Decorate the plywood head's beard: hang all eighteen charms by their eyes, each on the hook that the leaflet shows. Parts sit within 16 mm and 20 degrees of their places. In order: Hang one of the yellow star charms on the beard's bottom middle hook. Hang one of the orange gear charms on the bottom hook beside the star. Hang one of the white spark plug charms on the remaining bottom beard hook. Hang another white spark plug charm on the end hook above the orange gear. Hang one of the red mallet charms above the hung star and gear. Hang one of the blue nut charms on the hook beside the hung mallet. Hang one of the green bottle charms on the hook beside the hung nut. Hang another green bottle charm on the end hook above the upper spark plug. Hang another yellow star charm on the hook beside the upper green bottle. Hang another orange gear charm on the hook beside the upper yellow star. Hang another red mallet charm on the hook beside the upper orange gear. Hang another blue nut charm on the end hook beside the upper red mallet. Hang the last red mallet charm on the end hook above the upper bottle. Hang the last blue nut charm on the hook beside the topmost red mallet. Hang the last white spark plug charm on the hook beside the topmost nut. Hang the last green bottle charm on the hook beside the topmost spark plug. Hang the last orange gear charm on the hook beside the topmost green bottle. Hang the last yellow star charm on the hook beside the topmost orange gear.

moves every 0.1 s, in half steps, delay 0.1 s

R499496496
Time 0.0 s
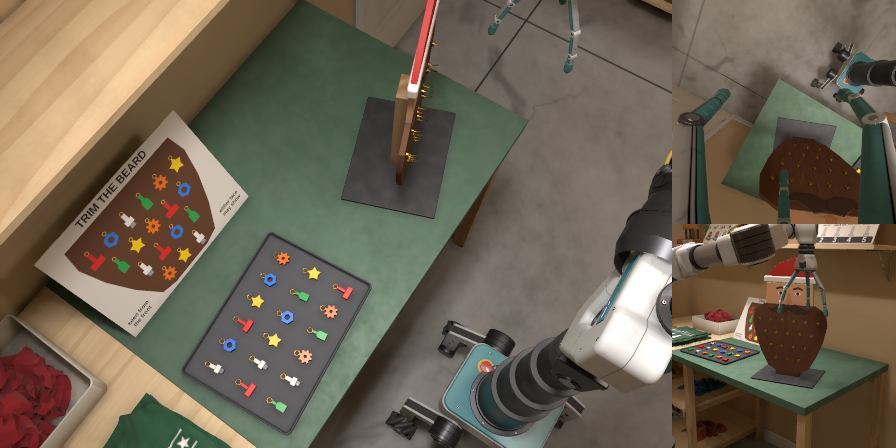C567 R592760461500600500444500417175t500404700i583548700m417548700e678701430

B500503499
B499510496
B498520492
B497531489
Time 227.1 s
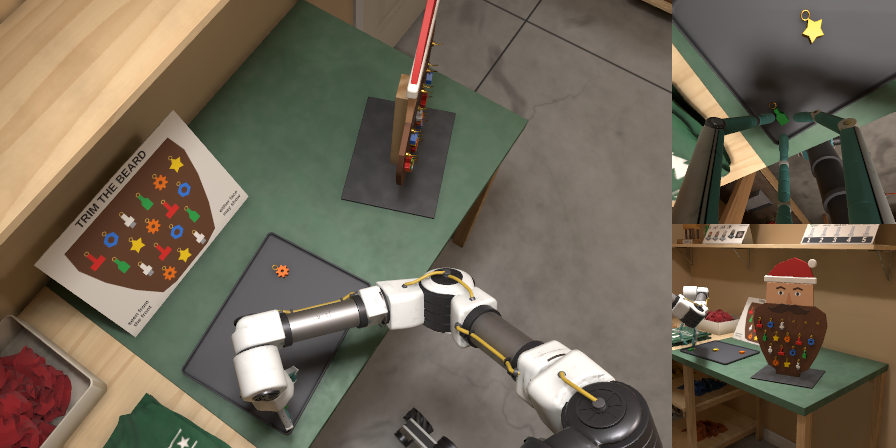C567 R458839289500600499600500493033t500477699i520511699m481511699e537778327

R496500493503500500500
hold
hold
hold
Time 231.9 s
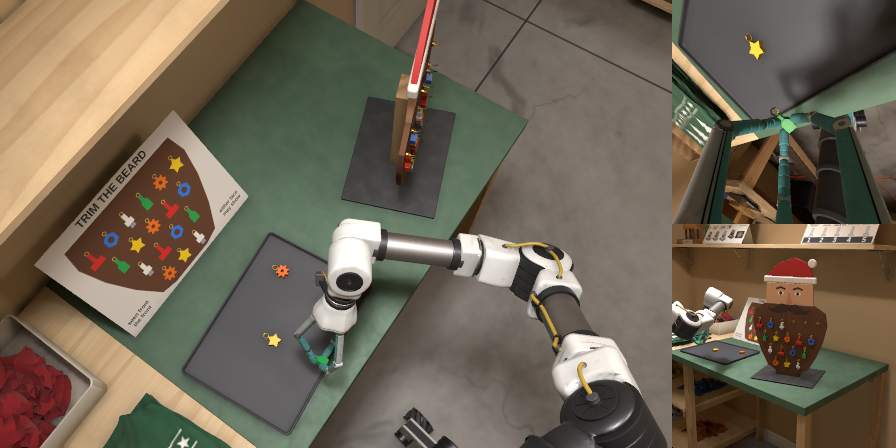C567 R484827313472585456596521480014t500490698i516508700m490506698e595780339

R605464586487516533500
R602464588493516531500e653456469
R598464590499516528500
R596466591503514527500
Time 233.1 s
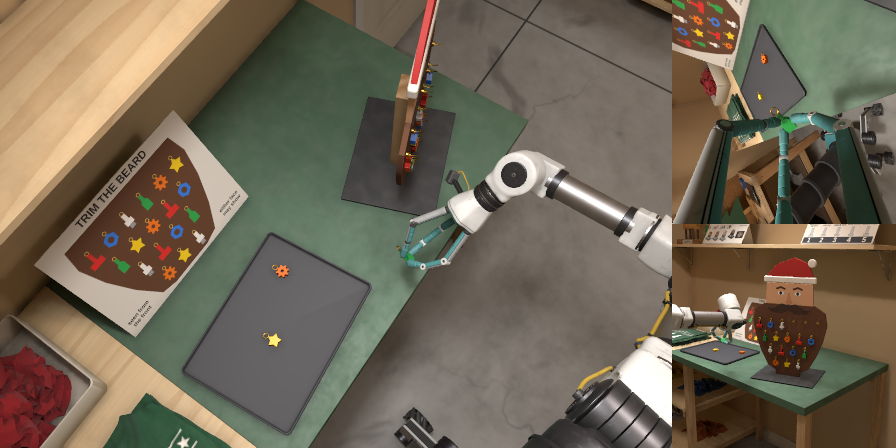C567 R531809367431567472573563473014t500490698i516508700m490506698e647755328

R573468607529500514500
R567466609530502516500
R560464610533504519500
R551464613534506520500
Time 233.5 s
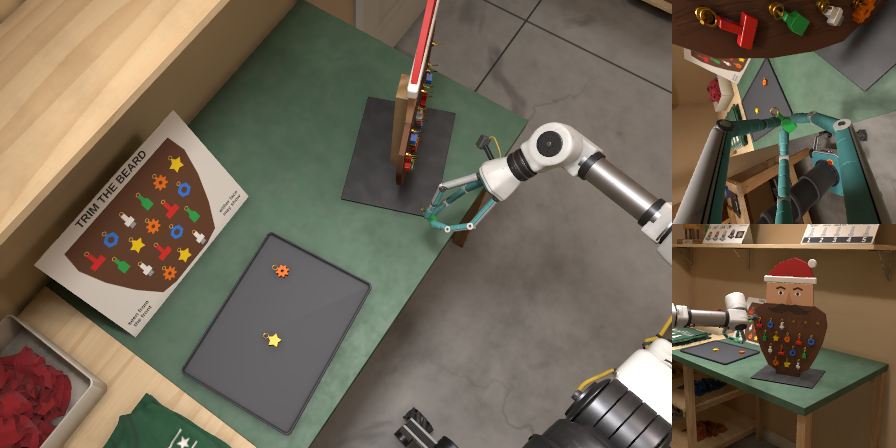C567 R541804385426565482567572482014t500490698i516508700m490506698e649755326

R546464615537508523500
R535464619539512522500
R527464619540514523500
R519464616541516522500
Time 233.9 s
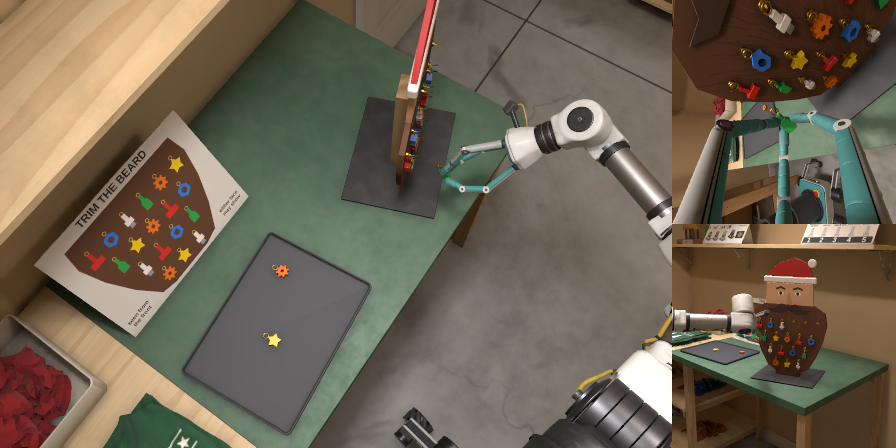C567 R548797410416555502555584498014t500490698i516508700m490506698e645760326

R510464615540516520500
R505466609539516519500
R497468600535516514500
R493474582529514511500
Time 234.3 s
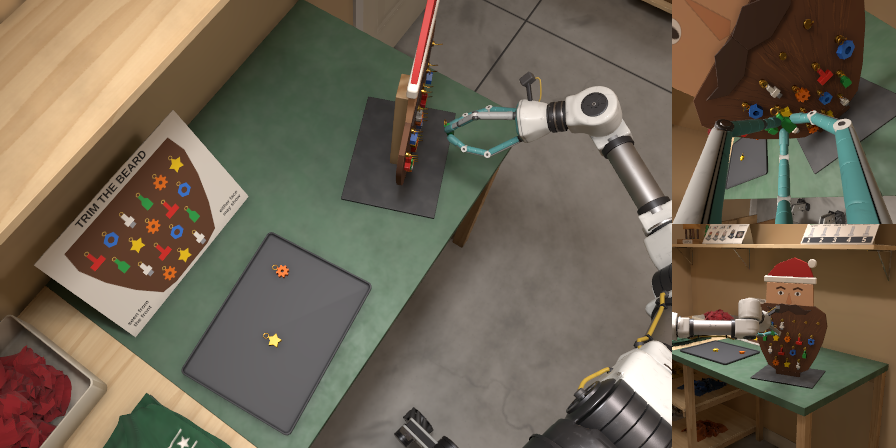C567 R549791429412543518546588512014t500490698i516508700m490506698e638766329

R493478561522512507500
R494484538517508504500
R496488520
hold
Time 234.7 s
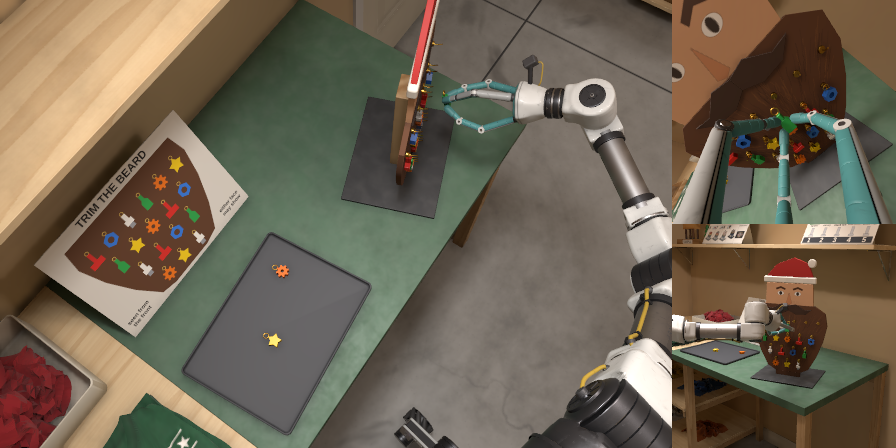C567 R548787440411536529543588521014t500490698i516508700m490506698e633768331

R500494500503502500500
R500496497t501504499i484491494m505503500
hold
R499496496
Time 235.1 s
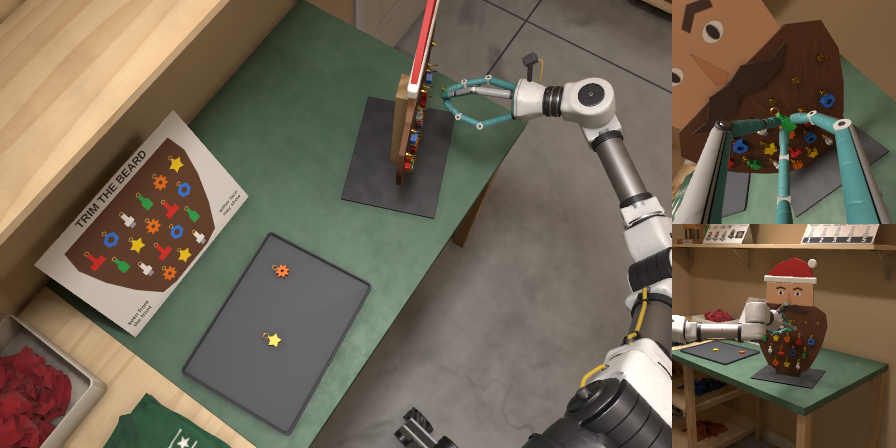C567 R548787441412536530543588521014t500490698i515509700m490506698e633769331

hold
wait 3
R500494494
hold
R500494494
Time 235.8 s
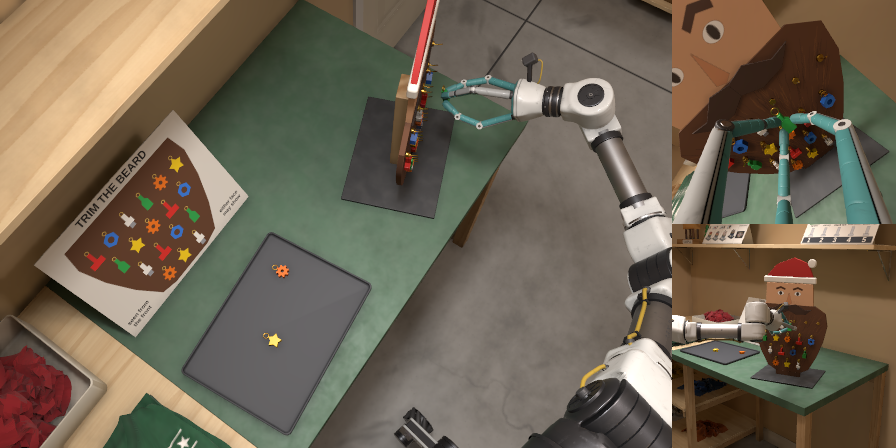C567 R548787441412536530543588521014t500490698i515509700m490506698e633768331

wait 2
R494496497
R492496500
R484496501
R481496503
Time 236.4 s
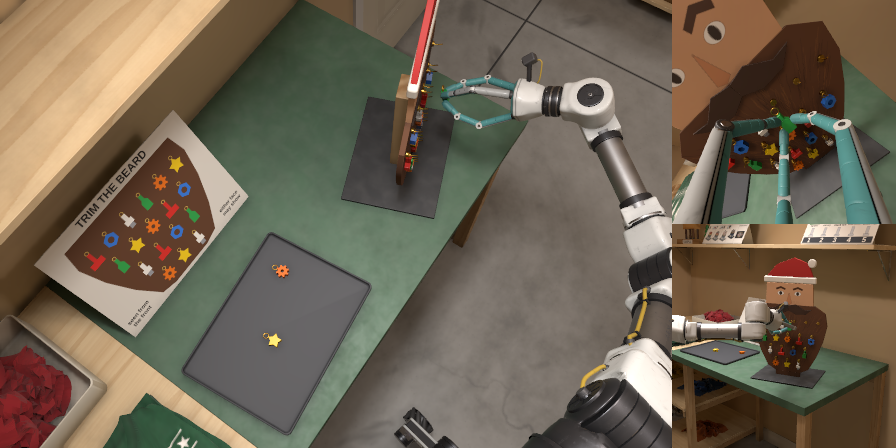C567 R547787441412536530543588521014t500490698i515509700m490506698e632768332

R479498503
R477500502
R479504500
R479504500
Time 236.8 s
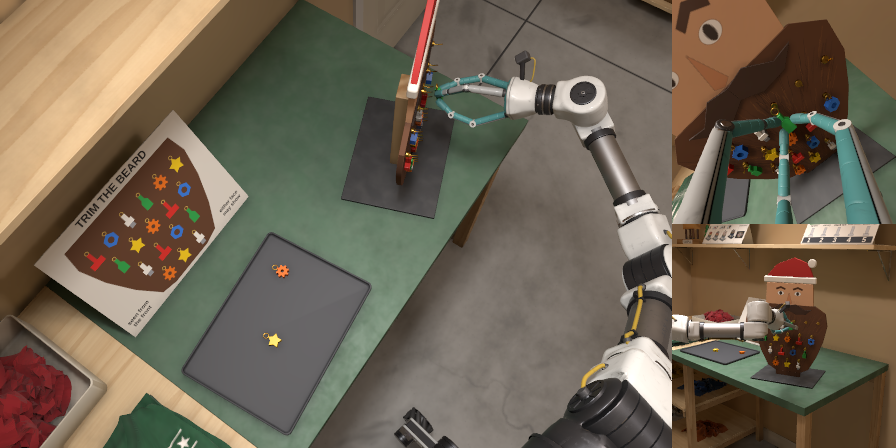C567 R544787442412536530543588521014t500490698i515509700m490506698e630769333

R482504501
R484502501t501503499i485489494m506502498
R486500499
R490500498i489492495m505502499
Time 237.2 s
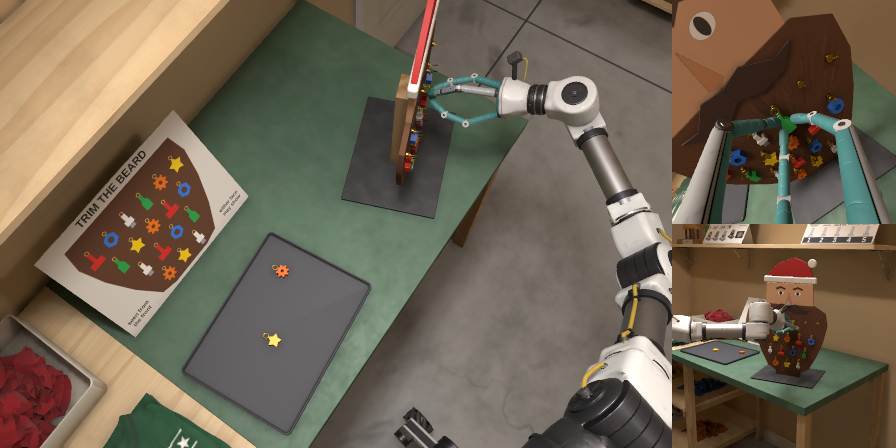C567 R540788443412536530543588521014t500490698i516508700m490506698e628769334

R494500497t500501500i496498499m501501500
Rt500499500i500501500m499501501
R502496493i500501500m498501500
R505494490t500498500i501501500m498502500
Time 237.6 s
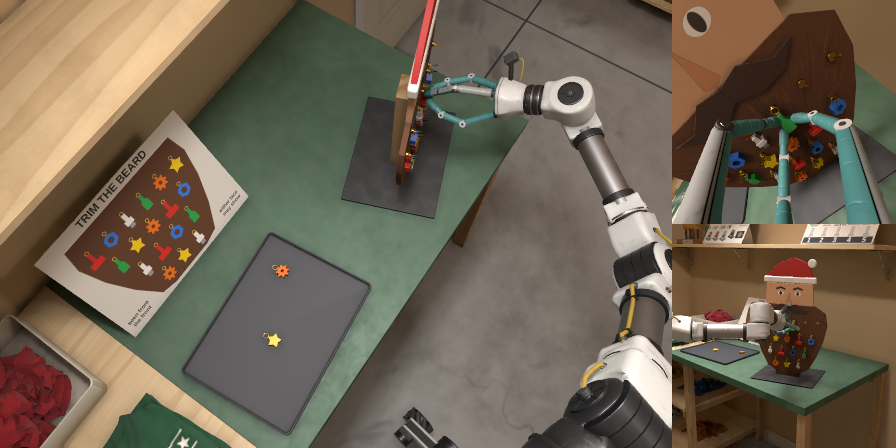C567 R540789443412536530543588521016t500489698i517510700m489506698e627770334

R508492488t500497500i501501500m498502500
R509492489t500493500i504502499m495503500
R508494490t500492501m494503501
Rt500493501i502501500m494503501
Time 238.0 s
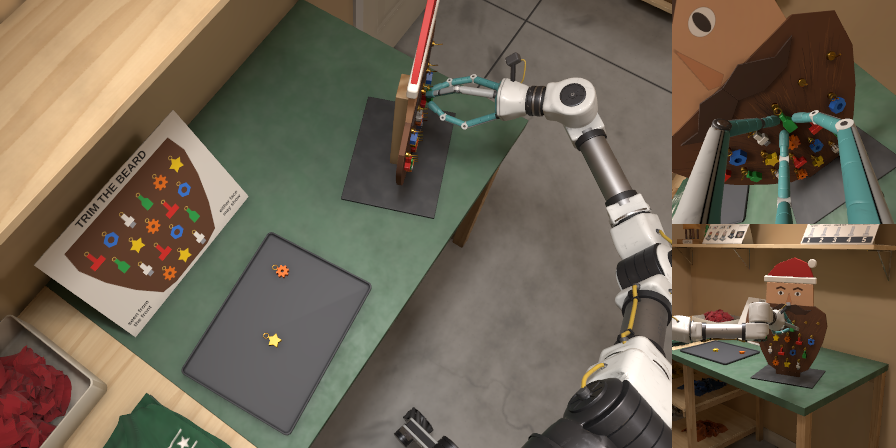C567 R541788442412536530543588521028t500481698i521512699m484510699e629770333

Rt500496501i499500500
hold
Ri499500500
Rt500499500
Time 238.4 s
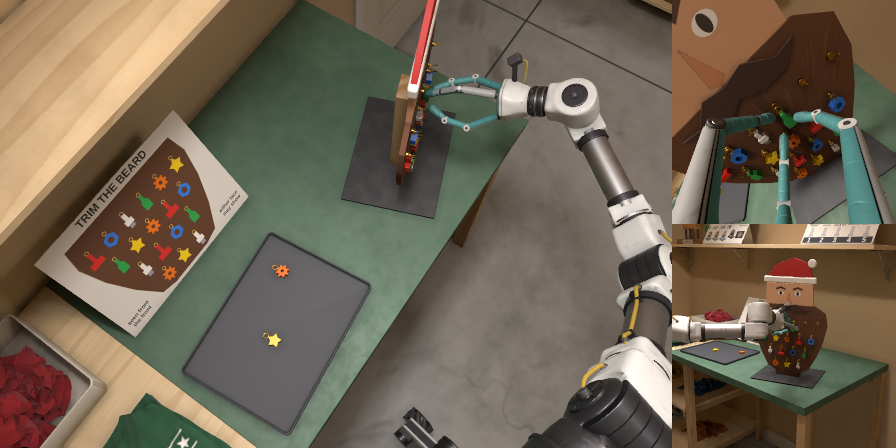C567 R541788442412536530543588521032t500478699i520512700m481511699e629770333

hold
hold
R506494492t500498500i502501500m498501500
R513490491
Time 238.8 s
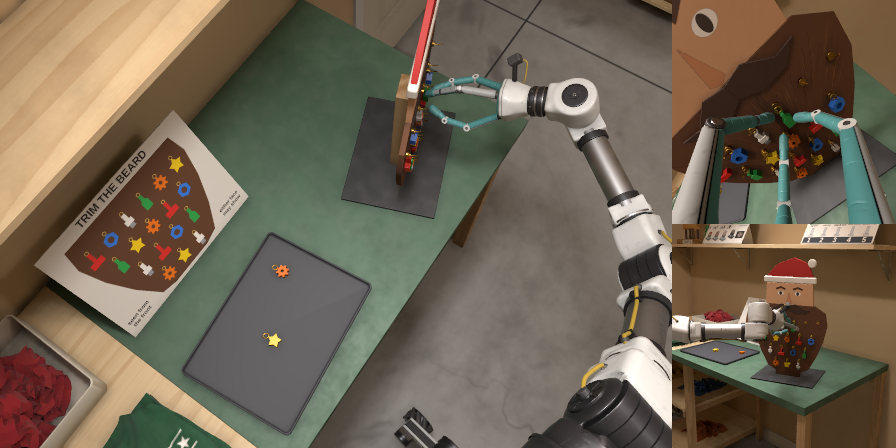C567 R541788442412536530543588521033t500477699i520512700m481511699e629770333

R526486487m498501500
R533484483
R538490473499498499500
R539498462496496493500
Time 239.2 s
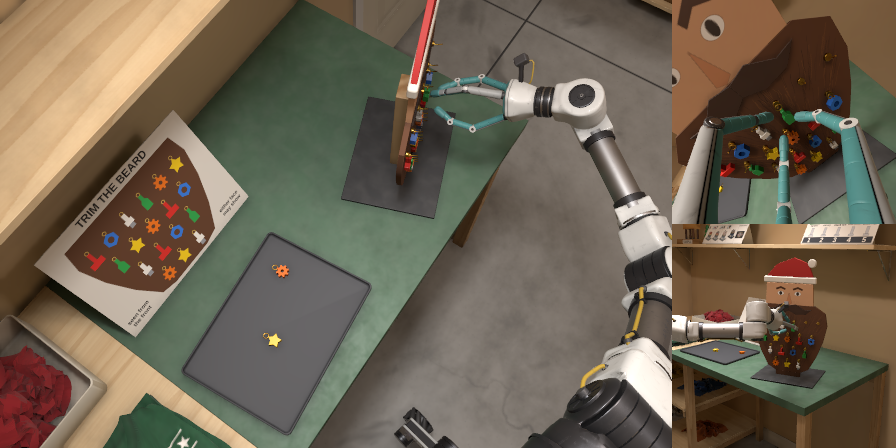C567 R546787440412536530543588521037t500475699i522513700m478513699e633768331

R532516443495492486500
R525534426491488478500e541482479
R514552409487484471500
R502566398486482467500
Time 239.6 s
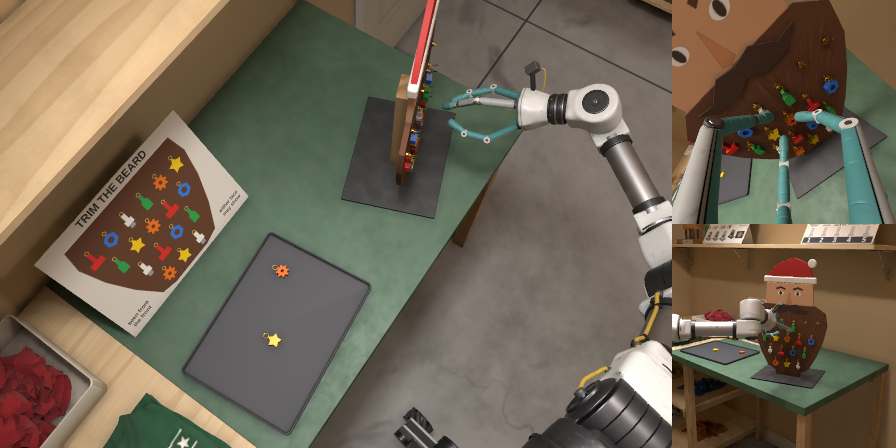C567 R551793428415547523551583520037t500475699i522513700m478513699e642765326

R492574393488480463500
R484578390489480461500
R475576390492480461500
R467576389495480462500
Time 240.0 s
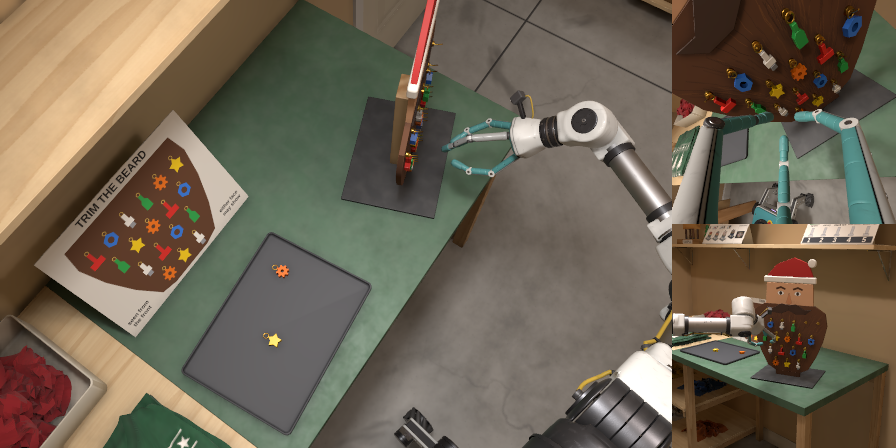C567 R550808410426566510567571522037t500475699i522513700m478513699e648759324

R454572390500480465500
R446568390506478468500
R436560388510478472500
R430552388512478478500
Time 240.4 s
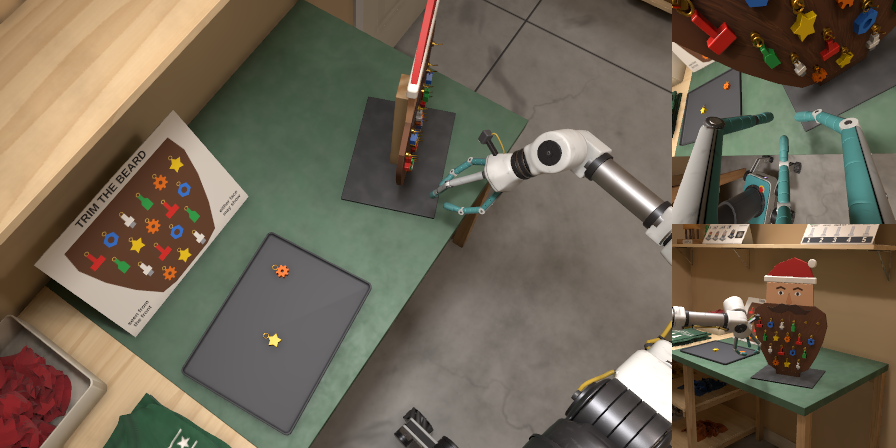C567 R544820393438578504576558530037t500475699i522513700m478513699e650753326

R423542389509478483500
R417536388508478488500e470536511
R410528392503480489500e458554511
R404522395502482490500e444566513
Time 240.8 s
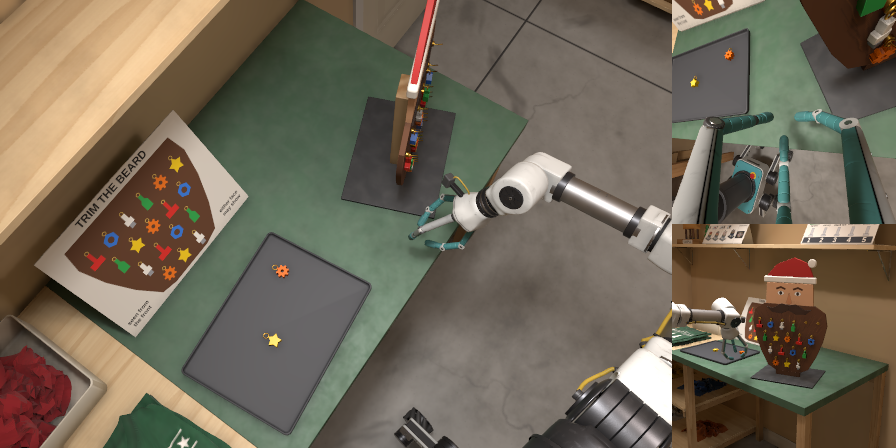C567 R531828374446584501576548543037t500475699i522513700m478513699e645757328

R394514407502486490500
R383510419502488487500
R371504439502494485500
R363500460502498482500
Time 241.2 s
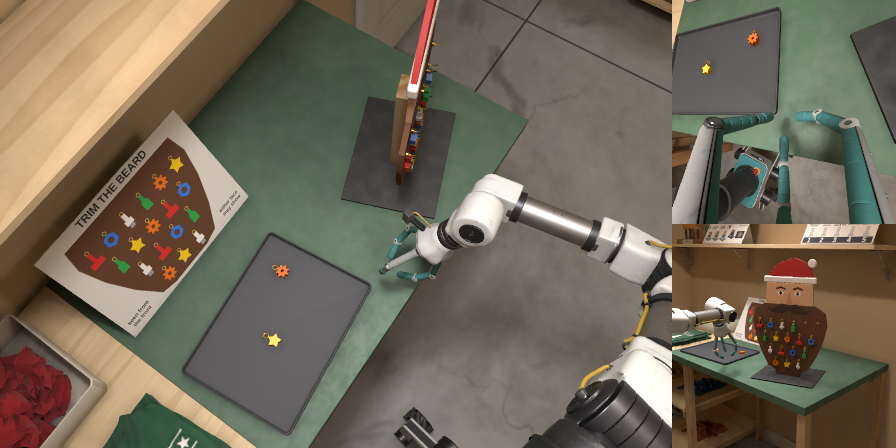C567 R510832357453588498576541550037t500475699i522513700m478513699e629771333

R356498485501502477500
R355498504500504473500
R360500519499506469500
R371504525497506467500e302502529
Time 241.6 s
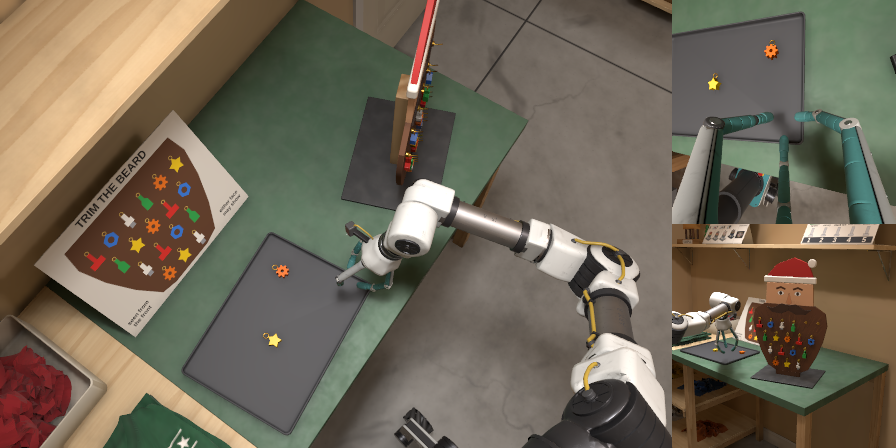C567 R490833356465594498581532549037t500475699i522513700m478513699e596779340

R386506526497506467500e317486518
R396508522497506470500e331476508
R406512518500504473500
R413516517501504475500
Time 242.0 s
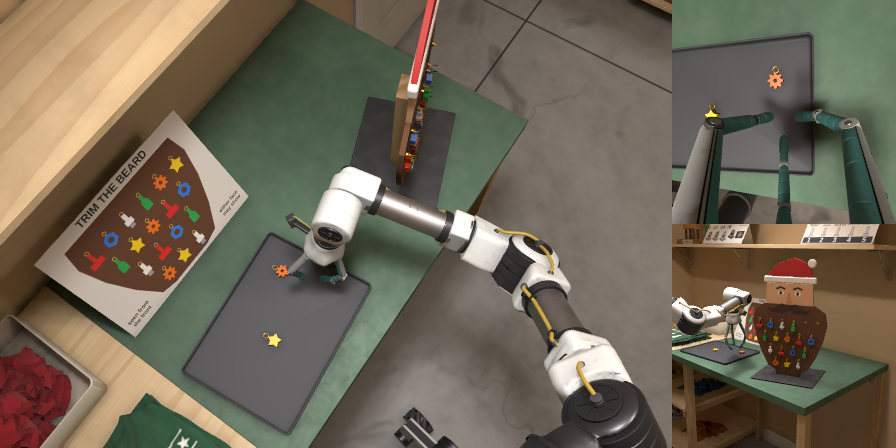C567 R471835361483599497588517545037t500475699i522513700m478513699e565776342

R426518513504502478500
R436518510505502482500
R454514506505500487500
R469510501505500490500
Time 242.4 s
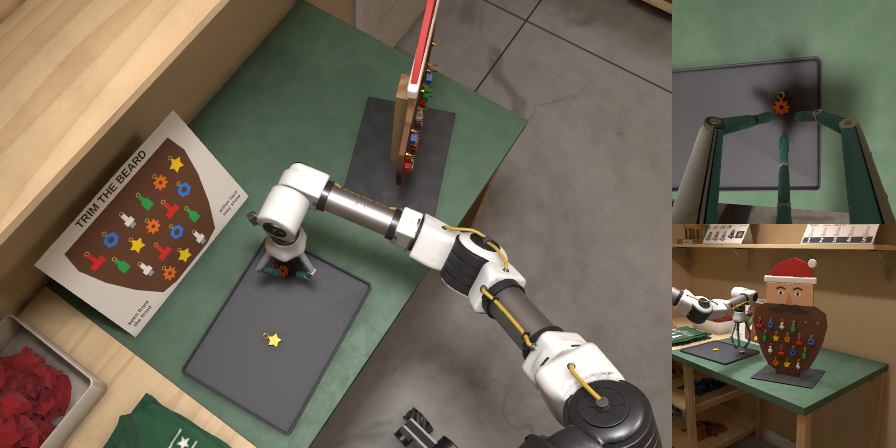C567 R458839364497600498589503545037t500475699i522513700m478513699e546769340

R483506502
hold
R496500498
hold
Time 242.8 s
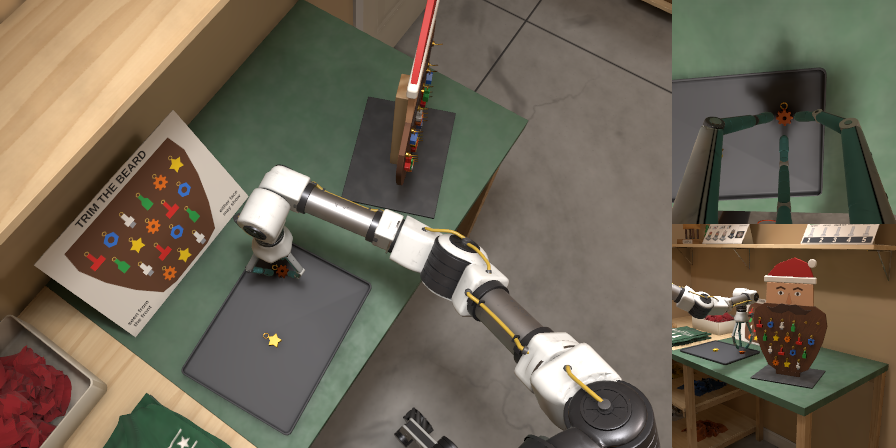C567 R456840365500600499589500545037t500475699i522513700m478513699e542768339

hold
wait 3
R501498499
hold
hold
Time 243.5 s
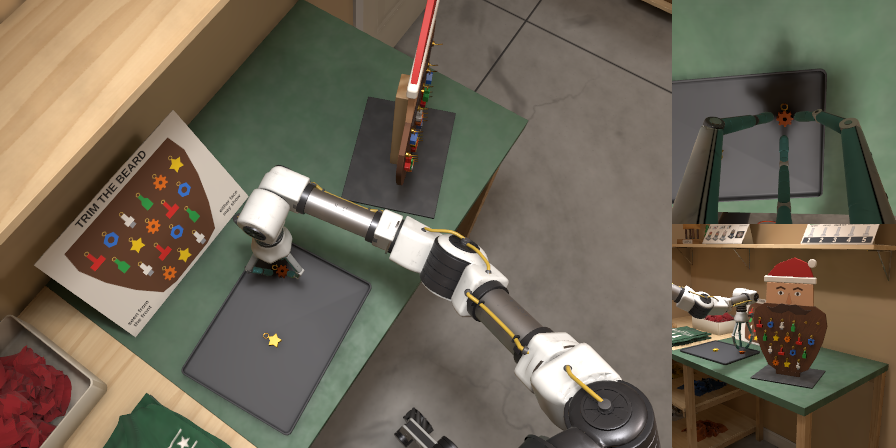C567 R456840365500600500589501545037t500475699i522513700m478513699e542768339

hold
R501504499500498500500
R501510499501496499500
R501520499501494499500
R500524497
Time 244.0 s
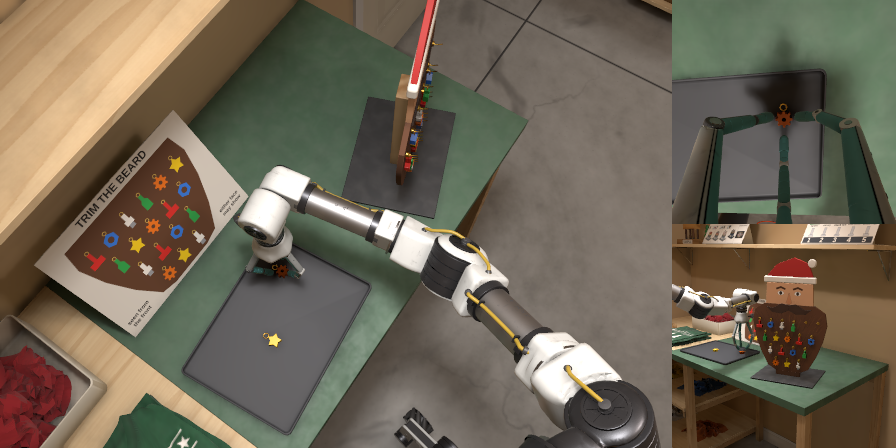C567 R456842365500600500589500546037t500475699i522513700m478513699e542768338

R502526496
R501524499t500503500i497498500m502499500
R501518499t500505500i495497500m504498500
R500512497t500505500m504498500
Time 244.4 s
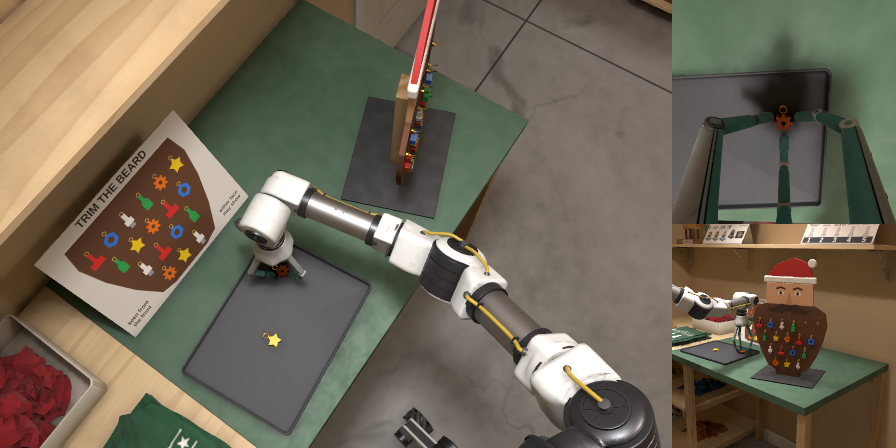C567 R456846365500600500588500547034t500477699i520512700m479512699e541769337

R500506497t500505500i495497500m504498500
Rt500505500i496497500m504497500
Rt500505500i496497500m504497500
Rt500501499i498499499m501499499
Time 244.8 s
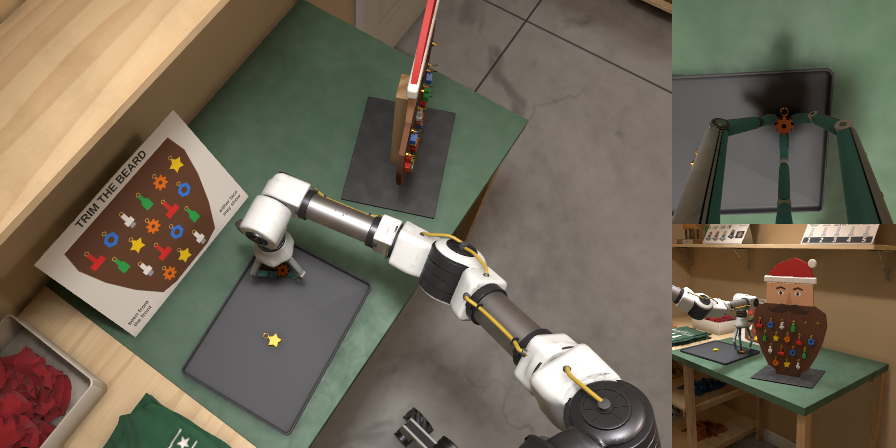C567 R456847365500600500588500547023t500483700i516509700m484510700e541769337

Rt500505498i493496497m507496497
Rt500509497i488493496m512493496
Rt500511496i486492495m514492495
hold
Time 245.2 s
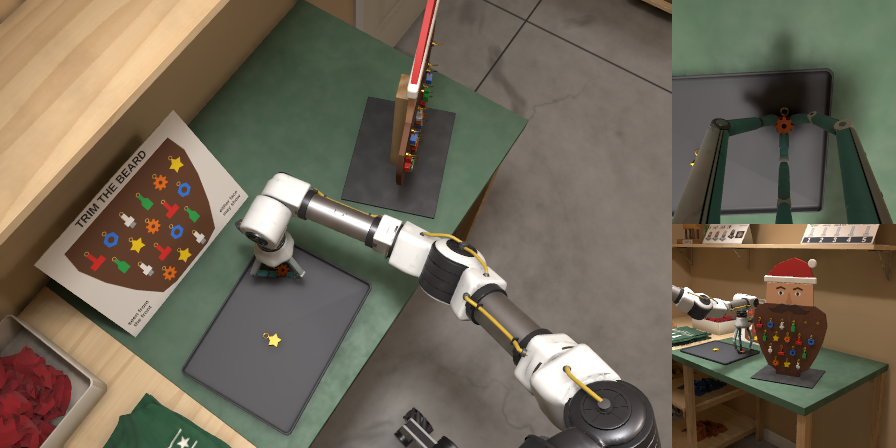C567 R456847365500600500588500547021t500484699i515509699m485509699e541769337

Rt500510497
hold
hold
R500492497
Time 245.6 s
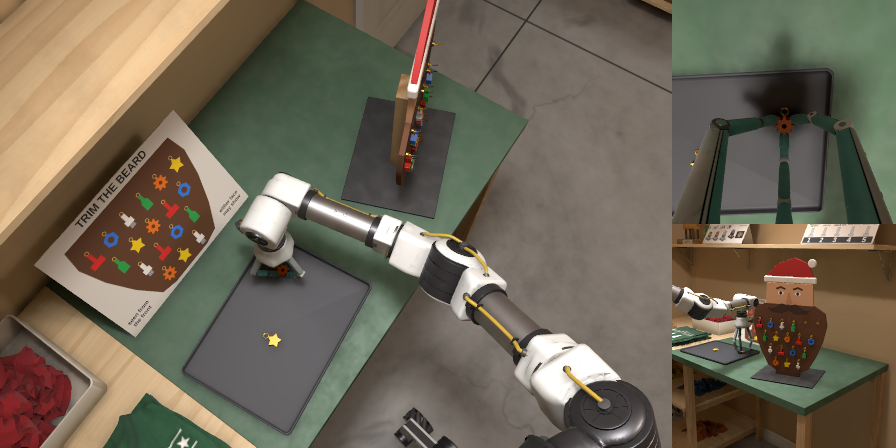C567 R456847365500600500588500547021t500484699i514509699m485509699e541769337

R500486497
R500476497
R502468496
R507462493499498501500
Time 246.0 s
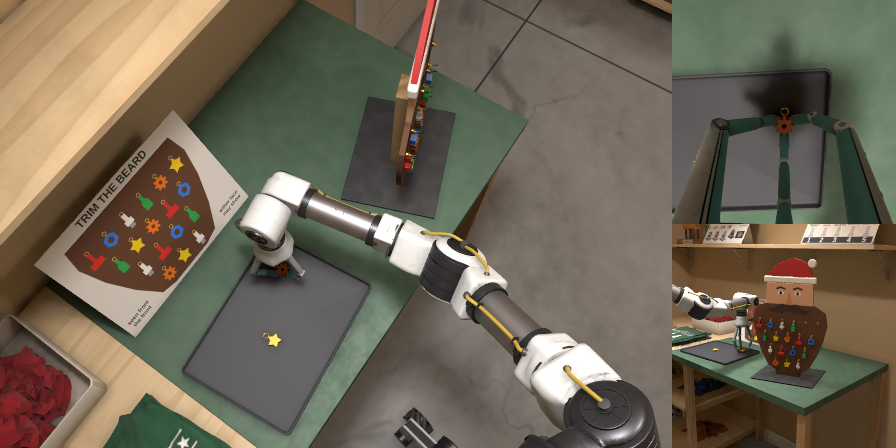C567 R456845365500600500588500547021t500484699i514509699m485509699e542769338

R515462489497496503500
R529464484495494507500e543514512
R546466480492490510500e566524513
R562470473494488514500
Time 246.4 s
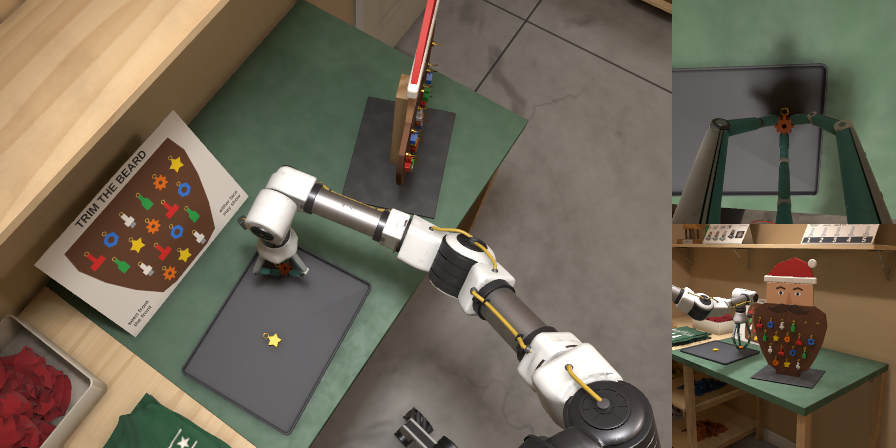C567 R460839363497600498586504550021t500484699i514509699m485509699e549770340

R577474468494484517500
R587476464495484521500
R595478462496482525500
R604478460497482527500
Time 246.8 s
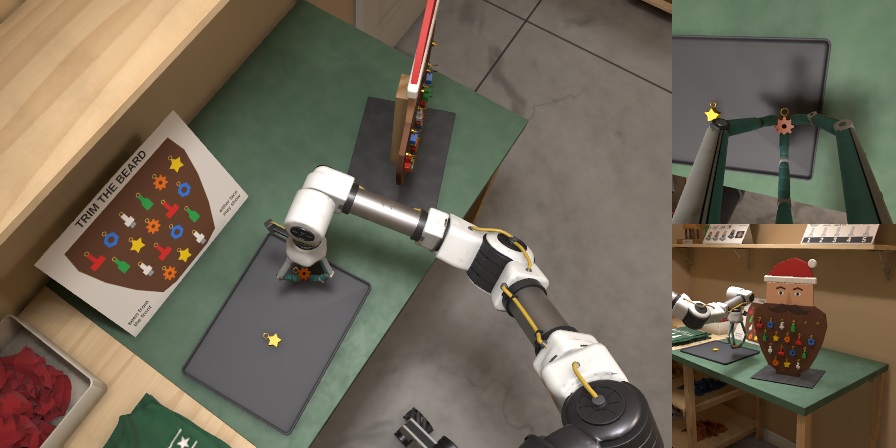C567 R473835358485599494580516558021t500484699i514509699m485509699e571776342

R610480457499480528500e669518487
R619480459500478530500e678506479
R628480462501478528500
R634480475500480524500
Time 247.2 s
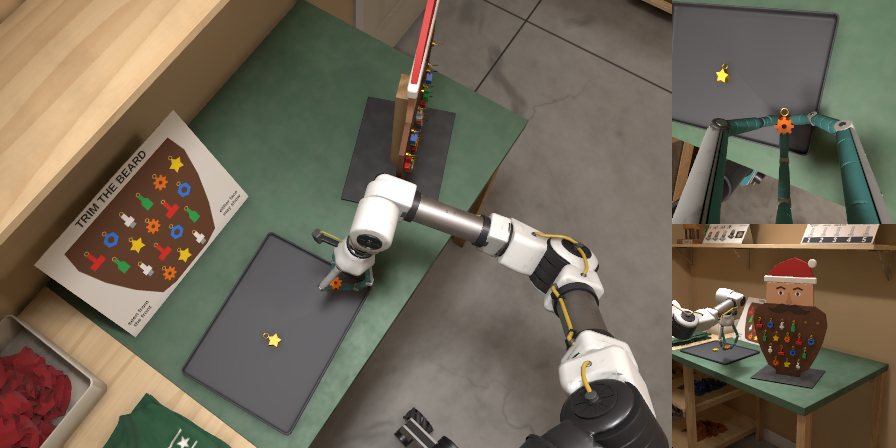C567 R495831350467594491567530568021t500484699i514509699m485509699e602778340

R636482489498482518500
R632488515497486514500i487491495
R627490536
R618488558497496506500e603426479
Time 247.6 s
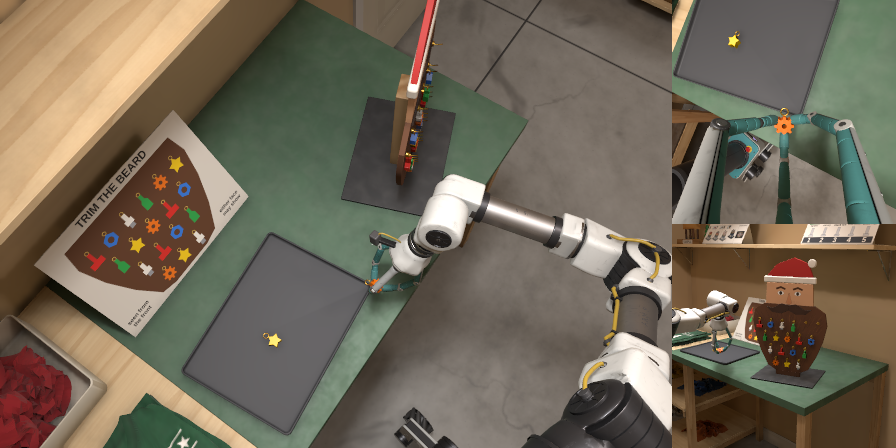C567 R515829352460591488559535572021t500484699i515508699m485509699e629767335

R608486574496500504500
R598482590495502507500
R589476600497506508500
R578470607499508511500
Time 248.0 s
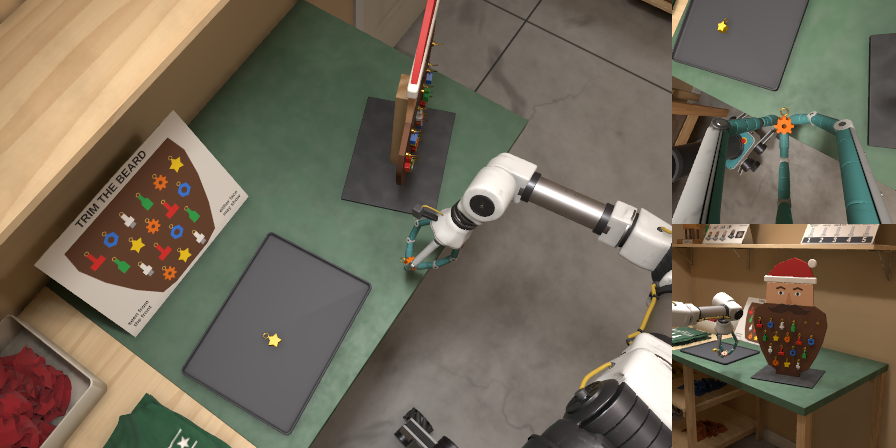C567 R534826369456589486559540570021t500484699i515508699m485509699e641755333

R570464609499510514500
R563458611499512520500
R557452613500514524500e509502489
R551448613503516530500
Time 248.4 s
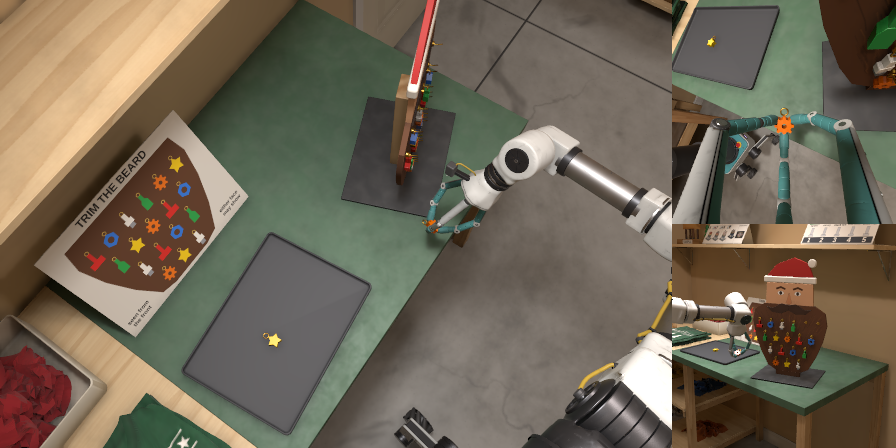C567 R543820387447584488558547566021t500484699i515508699m485509699e645751332

R546446613506516533500
R543446612508516536500
R539444611512518537500
R534444612517518536500
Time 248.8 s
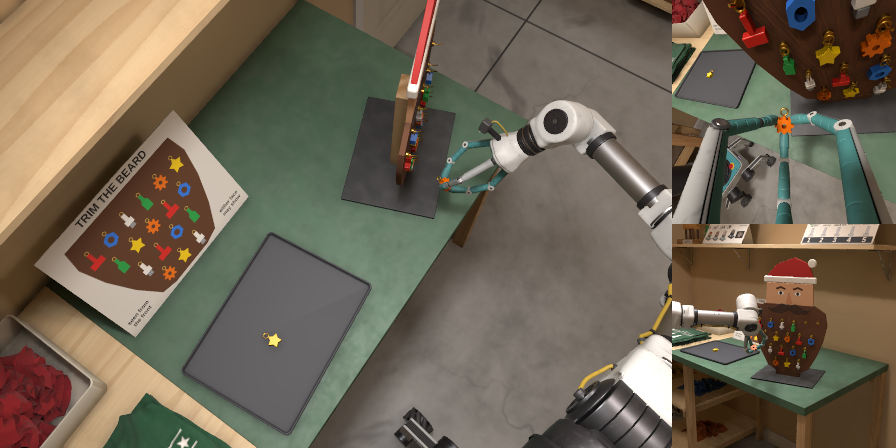C567 R550810408430571497554556563021t500484699i515508699m485509699e643756331

R530444610522518534500
R522442613527518530500
R515444611530518527500
R506442611533518524500
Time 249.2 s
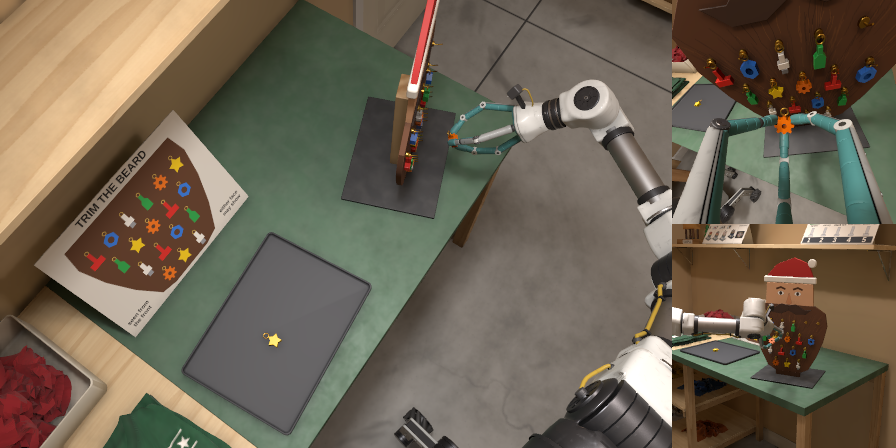C567 R554798432417553515549557566021t500484699i515508699m485509699e638761332

R501442608533518521500
R495444599532518517500
R489452586529516514500
R488462565524512511500
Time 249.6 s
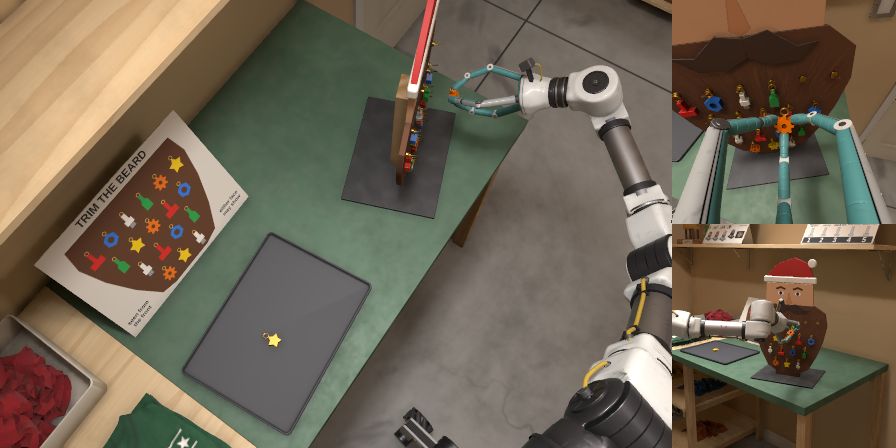C567 R552789450414540532550550571021t500484699i515508699m485509699e629764337

R489472545517510509500
R492482524
R495488510506504503500
R499492501
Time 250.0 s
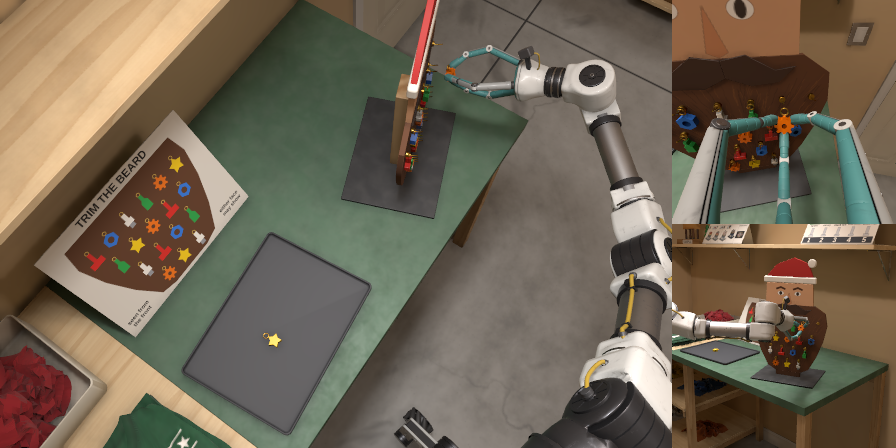C567 R551786456414536536550547572021t500484699i515508699m485509699e624765339

R500496497503502500500
hold
R499496496
hold
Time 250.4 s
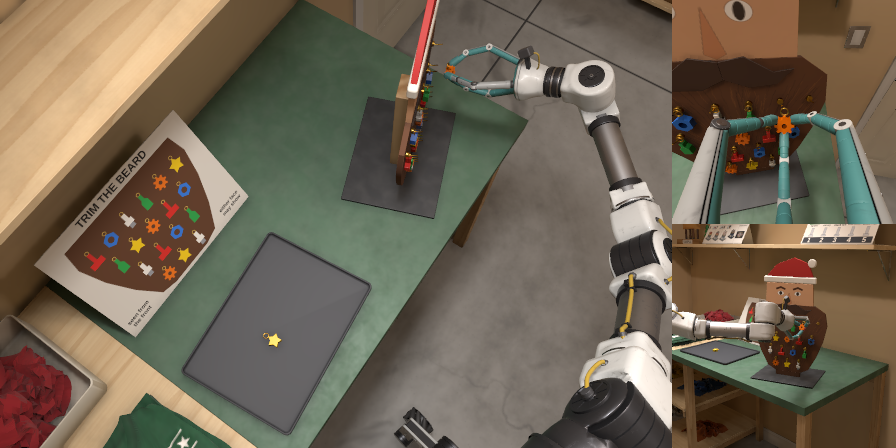C567 R551786456414535538551547573021t500484699i515508699m485509699e624766339

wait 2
R500496494
hold
R499494493
hold
Rm512491495
R500496494
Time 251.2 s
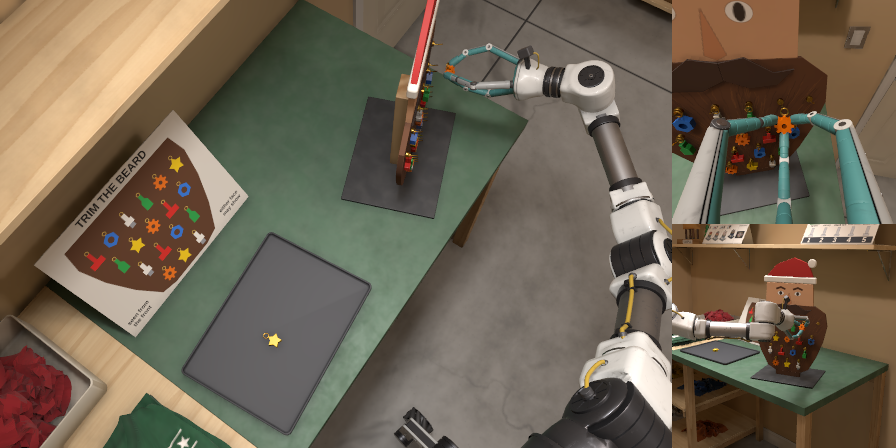C567 R551786456414535538551547572021t500484699i515508699m485509699e625766339

hold
hold
R496496496
R492498497
R486498499
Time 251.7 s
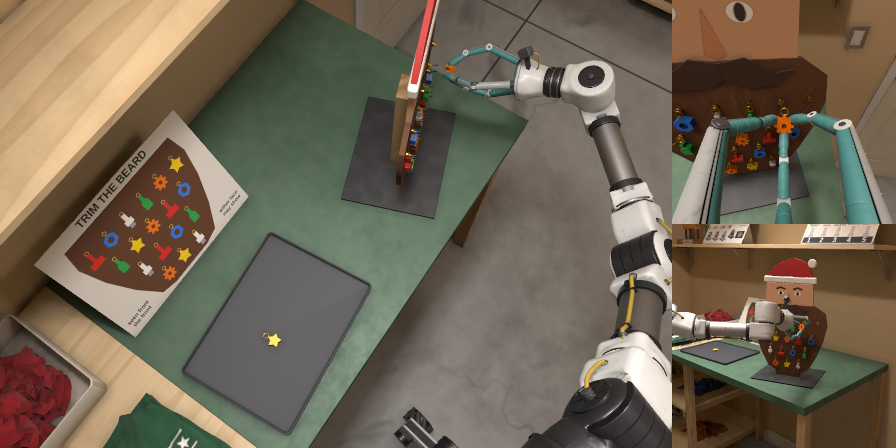C567 R551786456414535538551547572021t500484699i514508699m485508699e624766339

R482500501
R479500500
R476502500
R477504499
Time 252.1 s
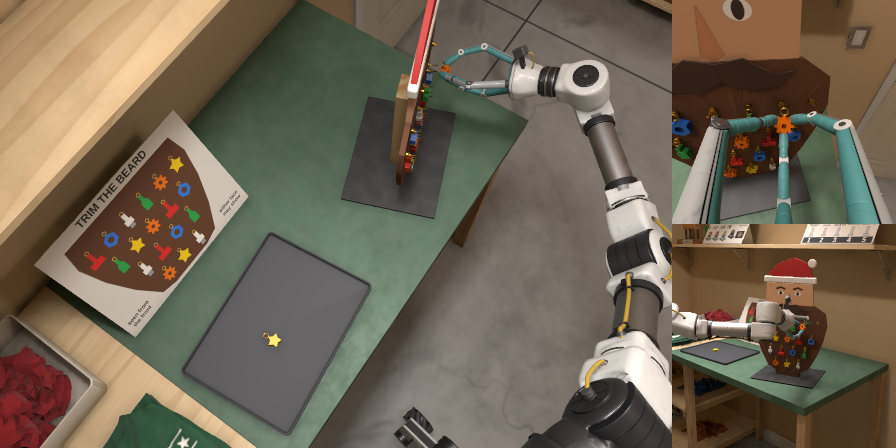C567 R548786457414535538551547572021t500484699i514508699m485508699e622766340

R479504500m513493496
R482504501
R483502499
R487500498
